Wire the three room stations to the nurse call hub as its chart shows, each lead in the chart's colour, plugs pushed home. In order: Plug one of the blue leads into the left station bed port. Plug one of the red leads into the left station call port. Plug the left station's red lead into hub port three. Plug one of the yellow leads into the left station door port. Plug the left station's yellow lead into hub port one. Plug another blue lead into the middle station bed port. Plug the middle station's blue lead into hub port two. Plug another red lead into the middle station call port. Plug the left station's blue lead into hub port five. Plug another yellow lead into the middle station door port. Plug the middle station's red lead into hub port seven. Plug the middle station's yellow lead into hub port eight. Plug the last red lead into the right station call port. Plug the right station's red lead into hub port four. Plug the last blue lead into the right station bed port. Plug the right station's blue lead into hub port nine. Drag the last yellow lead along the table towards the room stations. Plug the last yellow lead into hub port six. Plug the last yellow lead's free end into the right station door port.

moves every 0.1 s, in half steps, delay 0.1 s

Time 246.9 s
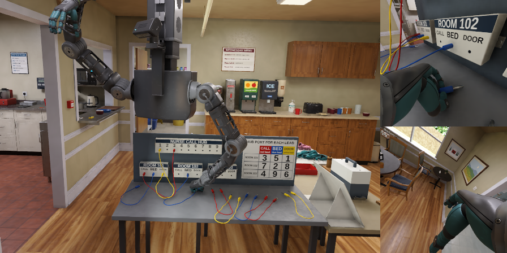C511 R378464552500600499475499403096t515488623i521606624m504606625r487607622e349473637 L522704704518587546593500464001t518465605i520440606m506457567r490460560e569598620

Lt502492497i501509497m500500497r500499497
hold
hold
L498484499t501490496i502511495m500499499r500498499
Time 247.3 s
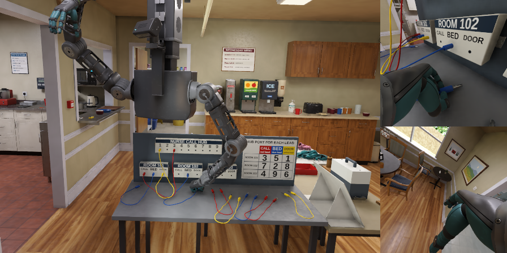C511 R378464552500600499475499403096t515488623i521606624m504606625r487607622e349473637 L522704704518587546593500464001t519465605i519440607m506457564r490459556e569598620

L498464496t501488494i502513493
L498440493m500499499e564454529
L493428486t500491495i500510494m500499499e569444536
L479412491500498500500
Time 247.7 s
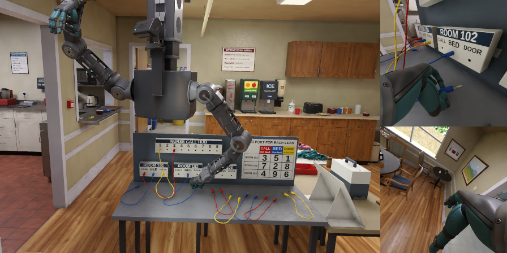C511 R378464552500600499475499403096t515488623i521606624m504606625r487607622e349473637 L522696703518587546593500464001t519465606i520440608m506456563r490457556e576593623

L465404495t501491495
L457398501500498500500t501488494i502511493
L456398500500496500500t502486493i503513492
L456398503t502484491i503515490
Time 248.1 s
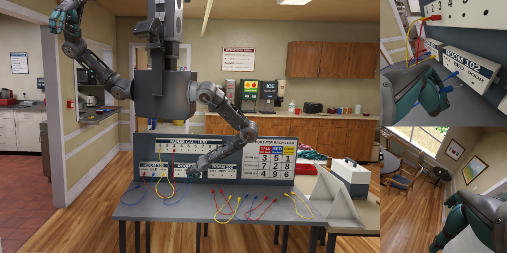C511 R378464552500600499475499403096t515488623i521606624m504606625r487607622e349473637 L514673702517587546594500466002t518465606i519440608m506455563r490457556e589579633

L456398503t502482489i503517488
L455398502499498502500t502486492i500514491
L455398502500496500500t502491495i500510494m500500499r500500499
L452400505500496500500
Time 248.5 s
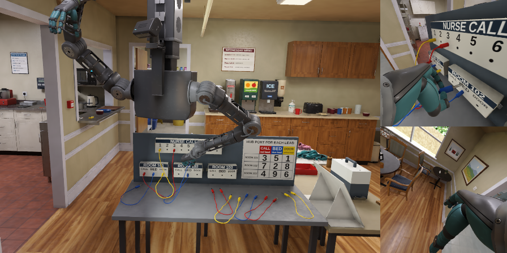C511 R378464552500600499475499403096t515488623i521606624m504606625r487607622e349473637 L506655702516587546595500467001t518464606i518441607m506455562r490457556e592573637

L444406506500496500500t501491496
L428422506500486500500m500500501r500500501
L414440507500476500500
L407464509500468500500
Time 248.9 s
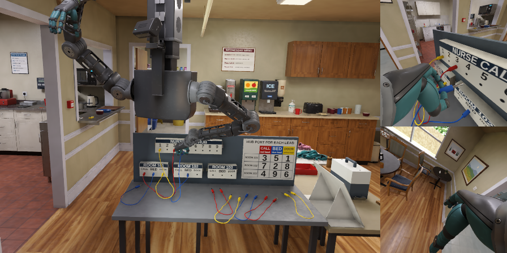C511 R378464552500600499475499403096t515488623i521606624m504606625r487607622e349473637 L490636703512587548597500477001t518464606i519440608m506455562r490457556e591570649

L406486511500464500500e458512569
L405500515499470502500e447522565
L409504519500478503500t501489495i501512493
L439512530t501490495i501511493
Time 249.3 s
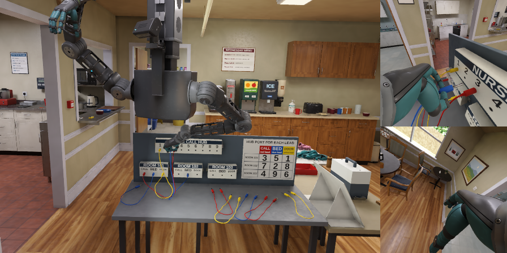C511 R378464552500600499475499403096t515488623i521606624m504606625r487607622e349473637 L473634706502587549600500496001t518464606i519440607m506455563r490457556e584573660

L474518538500496500500t501489494e473510524
L496516530t502487493i503513492e487510503
Lt501491496i502510494m500500499r500500499e496510492
hold
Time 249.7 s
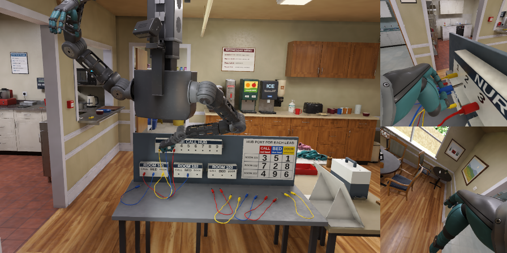C511 R378464552500600499475499403096t515488623i521606624m504606625r487607622e349473637 L467637712500587549600500499001t518464606i520440608m506455563r490457556e577576666

L502500501
hold
hold
hold
L500508503
